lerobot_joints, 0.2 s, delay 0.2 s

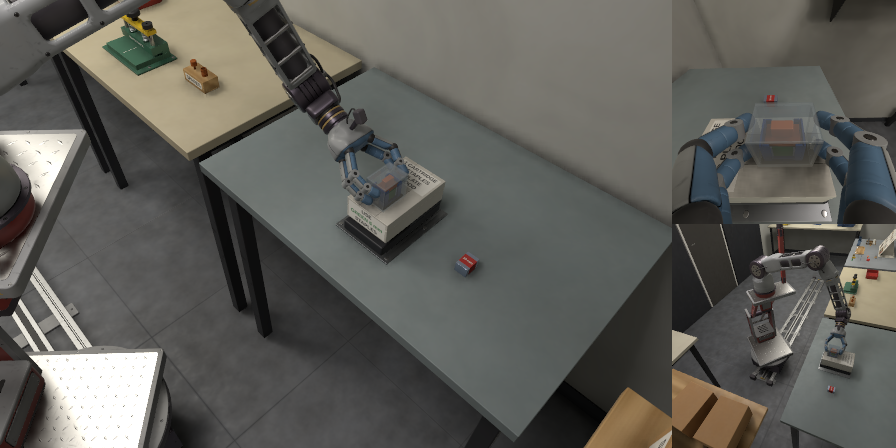R joints -35 69 86 -84 63 -119, 802 184 127, 60 -66 -45, -74 -67 0, 65, tips 18 -39 146, 18 41 147, -18 41 147, -18 -40 146. Torso joints 589. Base. Camera 682 -541 829, 2 66 -75, 100 -3 0
{"j1.pos": -35.1, "j2.pos": 69.1, "j3.pos": 85.5, "j4.pos": -84.1, "j5.pos": 62.6, "j6.pos": -118.6, "grip.pos": 51, "thumb_x.pos": 18.4, "thumb_y.pos": -39.4, "thumb_z.pos": 146.2, "index_x.pos": 18.4, "index_y.pos": 41.2, "index_z.pos": 147.1, "middle_x.pos": -18.4, "middle_y.pos": 41.0, "middle_z.pos": 146.9, "ring_x.pos": -18.4, "ring_y.pos": -39.8, "ring_z.pos": 146.3, "t1.pos": 589.1, "forward.pos": 0.0, "left.pos": 0.0, "turn_left.pos": 0.0}

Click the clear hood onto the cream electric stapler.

{"j1.pos": -38.7, "j2.pos": 62.5, "j3.pos": 90.0, "j4.pos": -80.0, "j5.pos": 64.5, "j6.pos": -120.6, "grip.pos": 68, "thumb_x.pos": 18.4, "thumb_y.pos": -51.7, "thumb_z.pos": 146.2, "index_x.pos": 18.4, "index_y.pos": 52.1, "index_z.pos": 146.9, "middle_x.pos": -18.4, "middle_y.pos": 52.0, "middle_z.pos": 146.8, "ring_x.pos": -18.4, "ring_y.pos": -52.5, "ring_z.pos": 146.4, "t1.pos": 589.3, "forward.pos": 0.1, "left.pos": -0.2, "turn_left.pos": 0.0}
